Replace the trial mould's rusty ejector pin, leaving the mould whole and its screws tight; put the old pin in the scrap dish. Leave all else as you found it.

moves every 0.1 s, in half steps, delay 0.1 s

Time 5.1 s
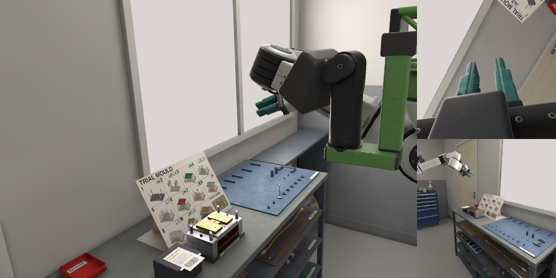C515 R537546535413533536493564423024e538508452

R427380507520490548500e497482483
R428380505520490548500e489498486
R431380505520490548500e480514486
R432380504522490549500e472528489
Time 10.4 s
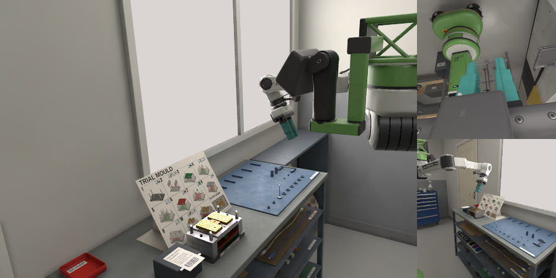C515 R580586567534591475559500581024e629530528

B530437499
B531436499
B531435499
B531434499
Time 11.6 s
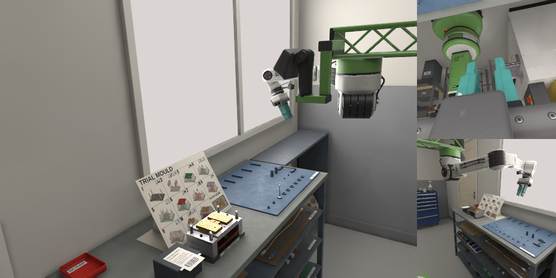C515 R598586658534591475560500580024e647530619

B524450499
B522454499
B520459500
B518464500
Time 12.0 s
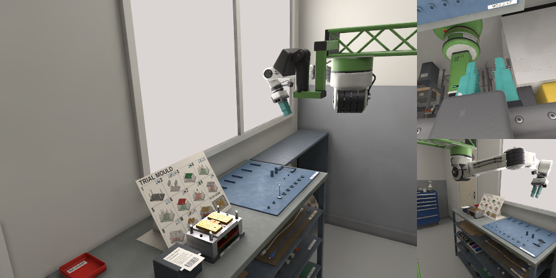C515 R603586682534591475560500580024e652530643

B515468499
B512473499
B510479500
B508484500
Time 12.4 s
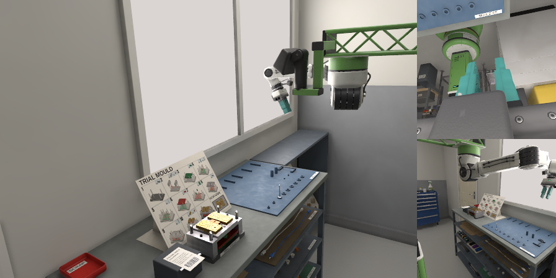C515 R606586696534591475560500580024e656530658

B505490500
hold
hold
hold
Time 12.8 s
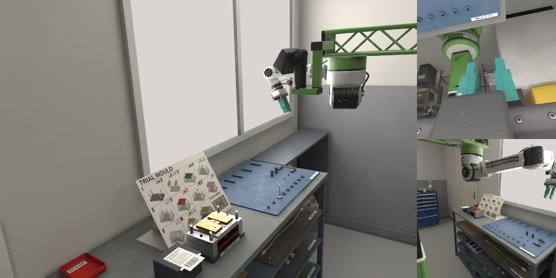C515 R607585700534591475560500580024e656530664

hold
R500502500
R500508500e500510500
R500520500e500520500
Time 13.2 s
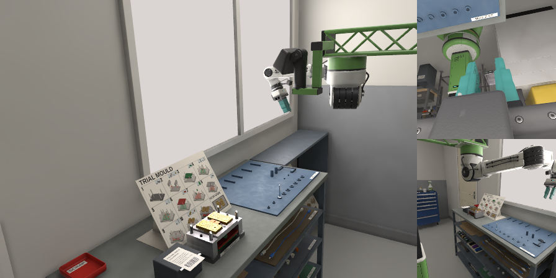C515 R607586700534591475560500580024e656531664

R501532499e500532500
R501542499e500542500
R500550500e500550500
R500554500e500552500
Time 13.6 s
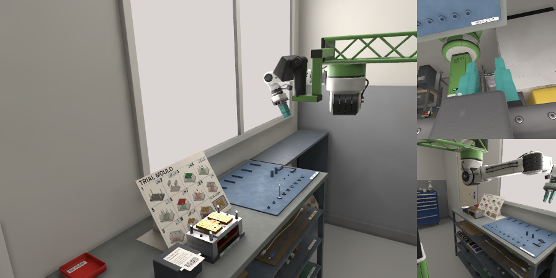C515 R607594700534591475560500580024e657537664

R500552500e500550500
R500548500e500550500
R500546500e500548500
R500544500e500546500
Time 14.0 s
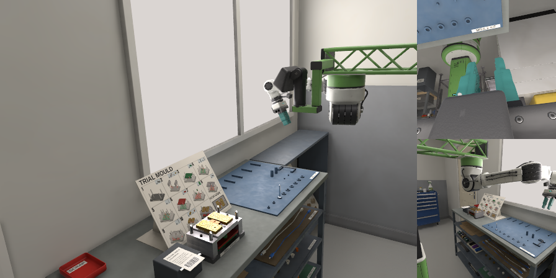C515 R607605700534591475560500580024e657548664

R500542500e500544500
R500542500e500542500
R501540499e500540500
R501542499e500544500
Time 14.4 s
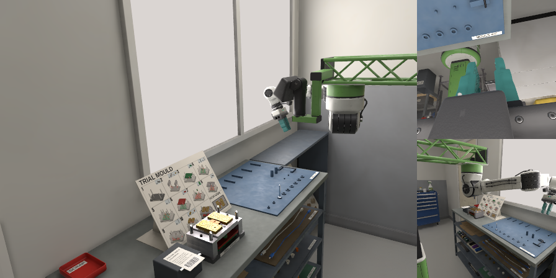C515 R607614700534591475560500580024e656557664

R500546500e500546500
R500544500e500544500
R500542500e500542500
R500538500e500540500
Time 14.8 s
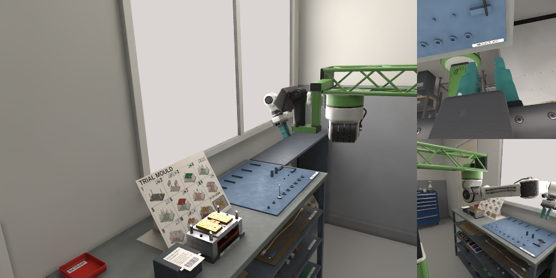C515 R607624700534591475560500580024e657567664

R500538500e500540500
R499536499e500538500
R500530500e500534500
R500520500e499524499
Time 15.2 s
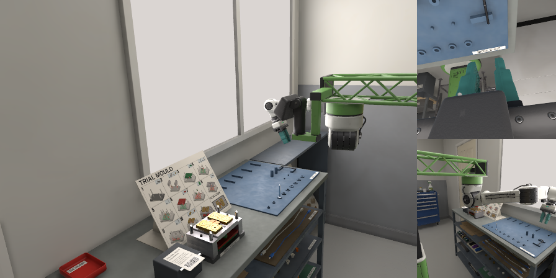C515 R607632700534591475560500580024e657575664

hold
hold
hold
hold
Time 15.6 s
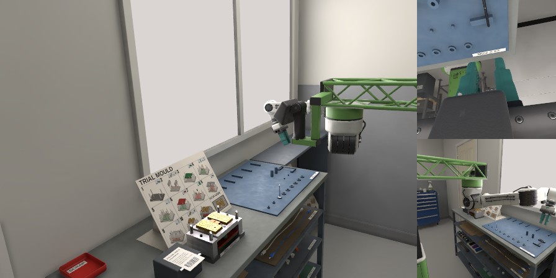C515 R607633700534591475560500580024e656578663

hold
R502524504488500486500e459496508
R502552510478500471500e411502518
R498578514472498463500e376520520
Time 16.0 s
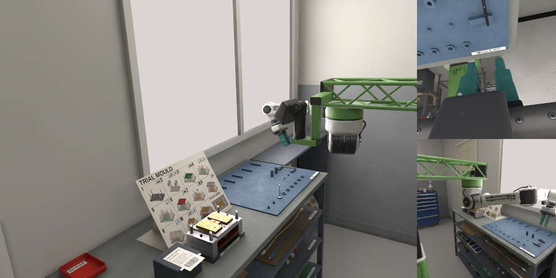C515 R607637700540587470560500580024e653578664

R499588513472498463500e362532512
R499582510482498475500e391526502
R500564506e438514499
R503536503e479506499
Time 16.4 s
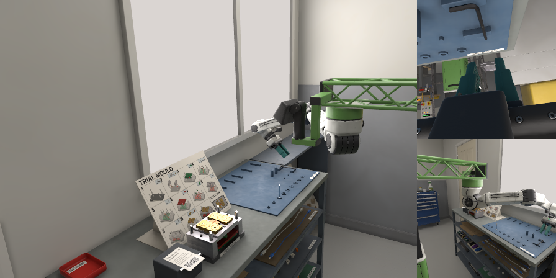C515 R607654703557570457560501580024e628583667

Re496500499
hold
hold
R499526499
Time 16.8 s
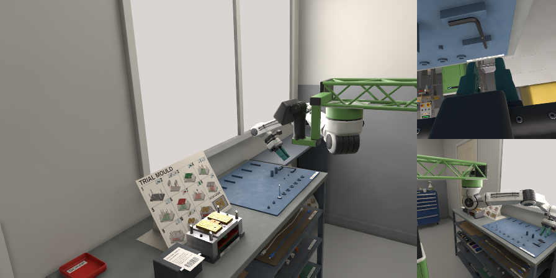C515 R607657703557570458559500580024e625584667

R499550499
R499556499
R500542500
R500534500
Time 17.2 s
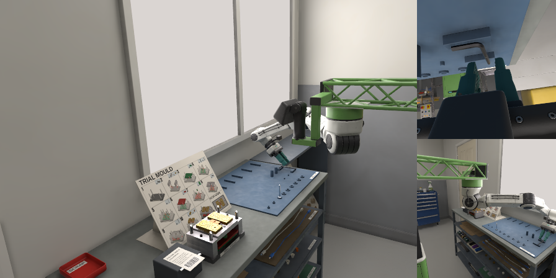C515 R607666703557570458559500580024e624589667

R501526499
R501514499
R500504500
hold
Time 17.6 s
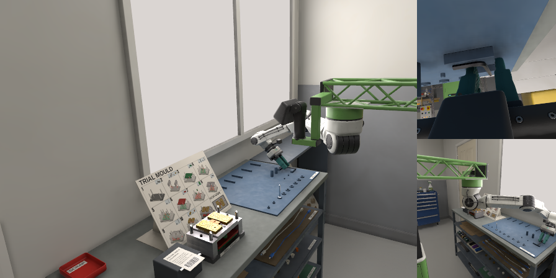C515 R607670703557570458559500580024e623593667

hold
R500498500500500500476
hold
hold
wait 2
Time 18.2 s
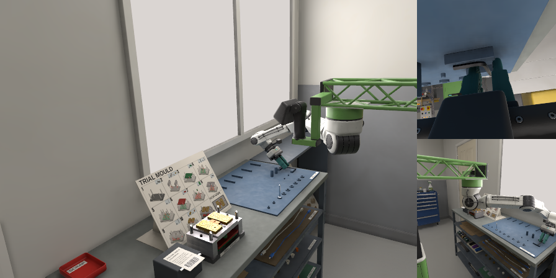C515 R607670703557570458559500581014e623593667

hold
hold
hold
R499474499e501476499
R497452497503500503500e514456500
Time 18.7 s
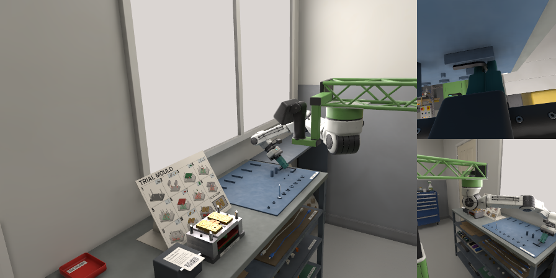C515 R607670703557570458559500581005e623593667

R493446496509494514500e540434499
R487456493515490528500e565424495
R480454492521486539500e586414488
R476456491524484547500e598418480
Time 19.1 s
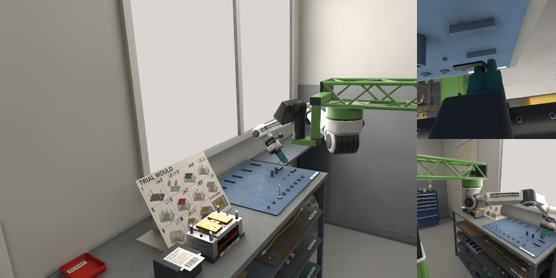C515 R605660702551578465556501583005e631581667

R473456488527482550500e605430473
R471460487527482550500e617462470
R471462487526482552500e614484470
R470466488526482552500
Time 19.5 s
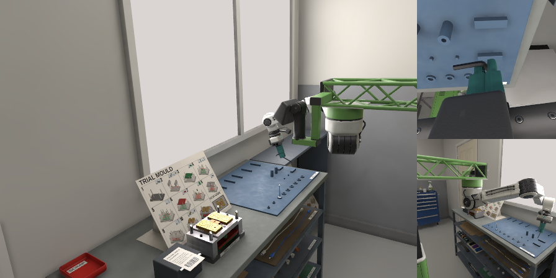C515 R599652700524596487544501590005e653567662

R467472485521480553500
R466476481516478553500
R464484477513476553500
R464492477513476553500e583552468
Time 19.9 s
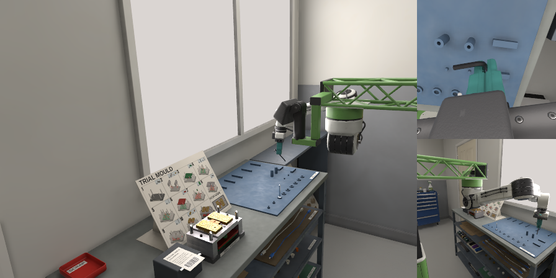C515 R593645696488599503530501595005e674567654

R467500480513478551500
R473502482511480544500
R480514486506486528500
R488522492503492514500
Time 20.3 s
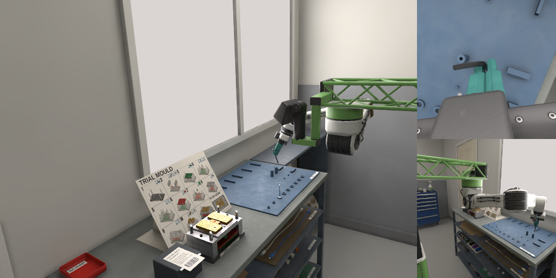C515 R586645692454588506514500599005e689580648

R496518496
R501508499500500503500
hold
R500500500
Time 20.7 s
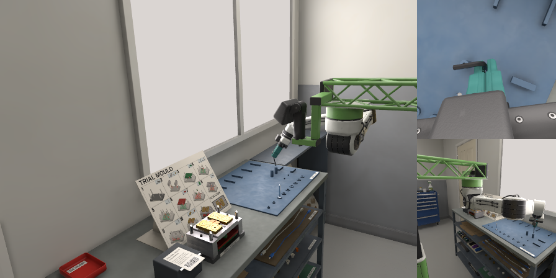C515 R584648690447585506510500599005e691585648

hold
hold
hold
R503502500
R504506498
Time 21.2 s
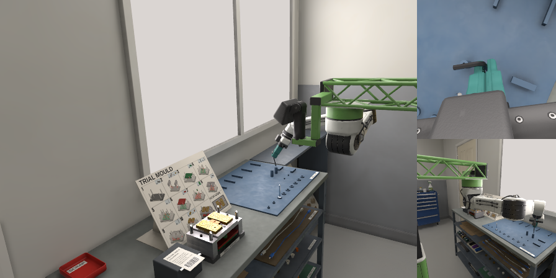C515 R584648690447585506511500599005e691586647

R501508499
R499508499
R497504500
R497502500
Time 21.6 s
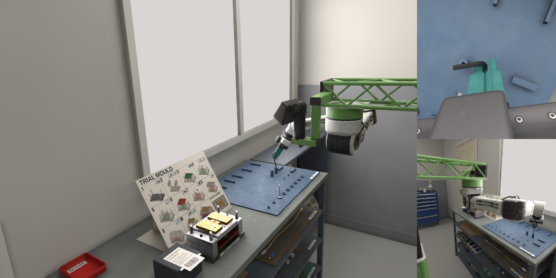C515 R585650690447585506511500599005e691587647

hold
R500502500500500503500
R503502500502500510500
R506502500502500516500
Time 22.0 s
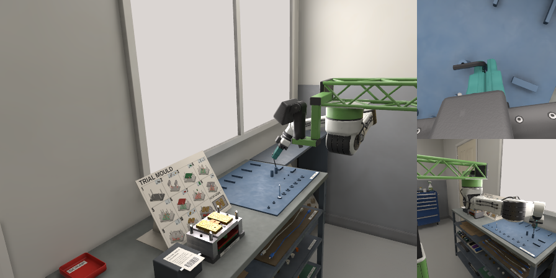C515 R585650690446584506511500599005e691587648

R507502498502500516500
R507504498502500516500e522522485
R506504500502500513500
R506504500502500513500
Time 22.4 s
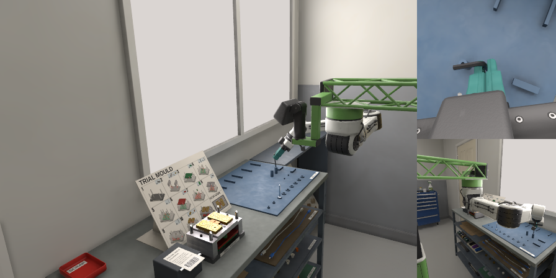C515 R586651690438578507511500599005e696592644

R506504500502500513500
R506506500502500513500
R504508498500500508500
R504510498500500506500
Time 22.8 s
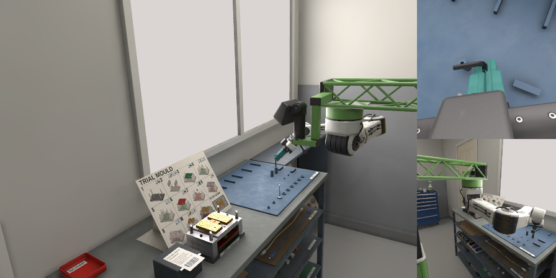C515 R587652690431572508511499599005e700598640

R501510499
R500512500
R500512500
R500512500
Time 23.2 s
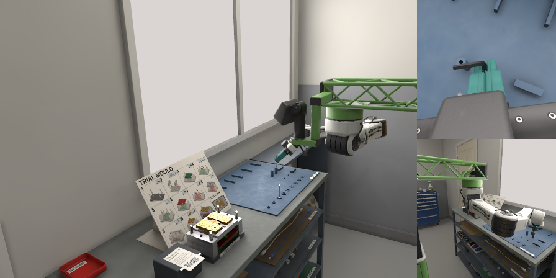C515 R588654690430571508511500599005e701601639

R500510500
R500512500
R501512499
R500512500
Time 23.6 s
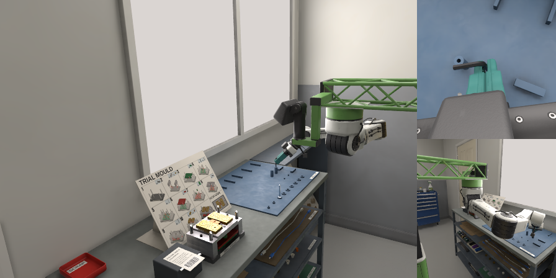C515 R588657690430571508511500599005e700602639

R500510500
R500506500
hold
hold
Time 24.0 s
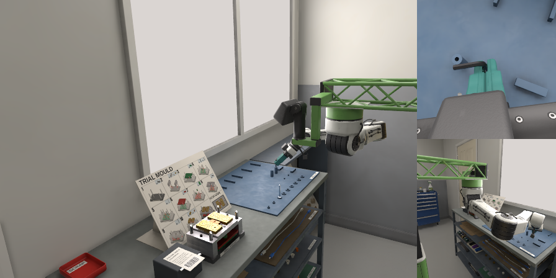C515 R588659690430571508511500599005e700604639

R500500500500500500519
hold
hold
hold
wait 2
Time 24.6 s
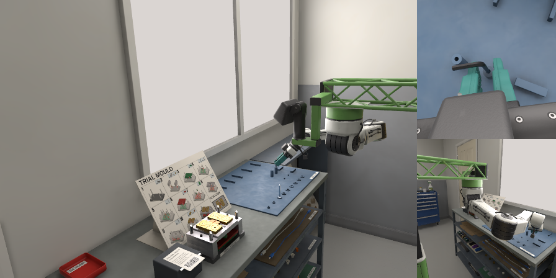C515 R588659690430571508511500599024e700604639

hold
hold
R520478497
R538458495499502499500
R540452499496516493500e521444481
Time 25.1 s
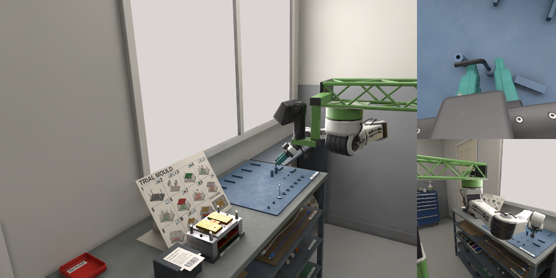C515 R590656690430571508511500599024e701603638

R524458501490532485500e508430494
R514466502482546478500e496452507
R507474504478558474500e479468522
R503476506478564471500e459456538
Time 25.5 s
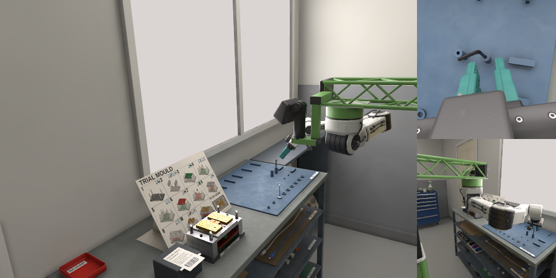C515 R595648690443580517536506593024e704592636

R502476504478568468500e446432545
R500476503478570468500e431420550
R497484500475570468500e418428552
R492488500474570472500e412440549
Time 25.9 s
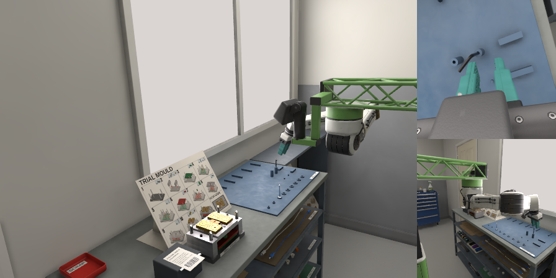C515 R596643691474594524577506563024e693580645

R486492498472570477500e415456543
R479502496471570487500e423476538
R470512497471570492500e432494534
R472516498477558495500e446508528
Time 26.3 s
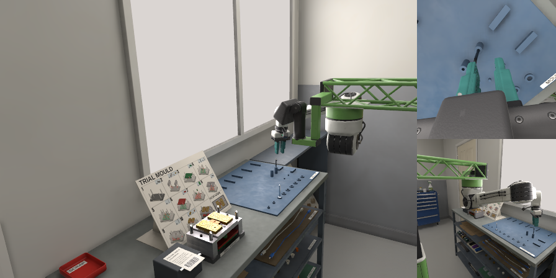C515 R592643690496599511599502516024e676570654

R477516498483542498500e460508520
R487510499490524499500e480504509
hold
hold
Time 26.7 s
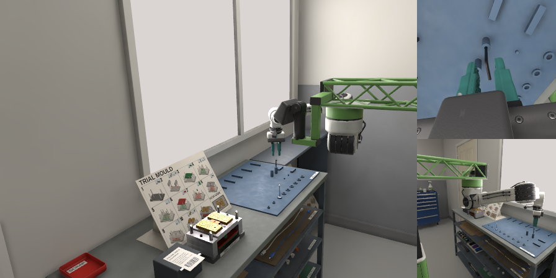C515 R588646690500600500599500489024e667571659

R500500500500500500500
R500500500
R501512499
R501526499503500500500
R501532499
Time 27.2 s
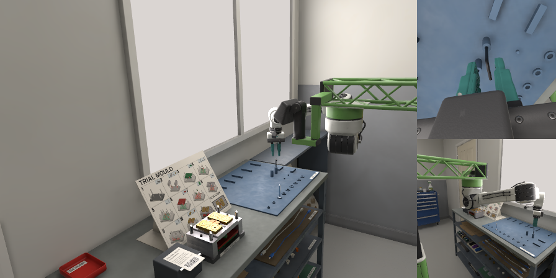C515 R588647690500600500599500489024e667572659

R500526497503498500500
R500520500
R500518500
R500514500
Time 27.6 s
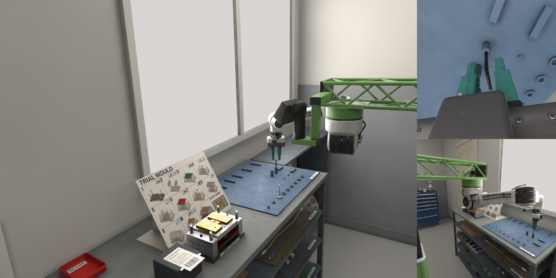C515 R588652690500600502599500490024e667575660

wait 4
R500498500500500500476
hold
hold
hold
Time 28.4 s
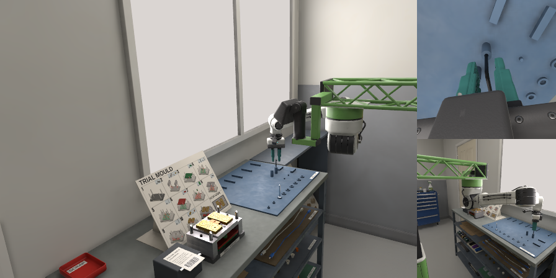C515 R588654690500600502599500490024e667577660

hold
hold
hold
hold
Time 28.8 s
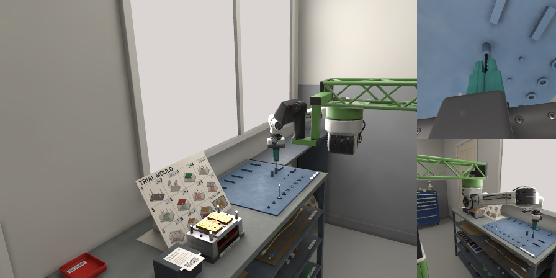C515 R588654690500600502599500490005e667576660

hold
hold
R500476500
R501452499
R500438497e501460490
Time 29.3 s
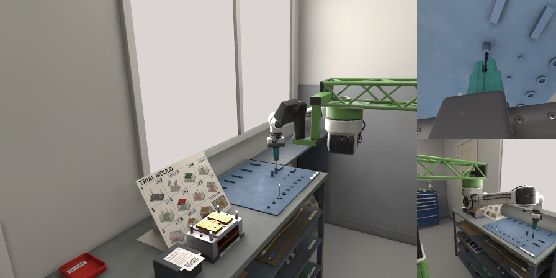C515 R588651690500600502599500490004e667576660

R496436493e495458490
R487424482497500500500e494456489
R481418474
R479428472e491476495
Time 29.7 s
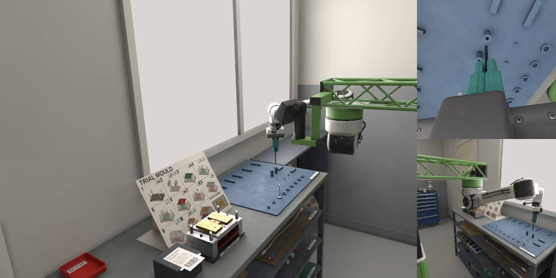C515 R586636687500600501599500490004e667567657

R484446479497500500500e494502503
R493470487e499508504
hold
hold
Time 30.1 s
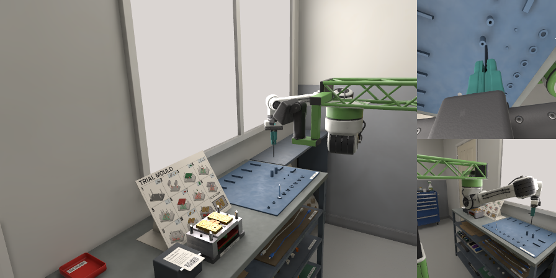C515 R584626683500600500599500490004e666565657

hold
hold
B497506500
B493516500
B488527500
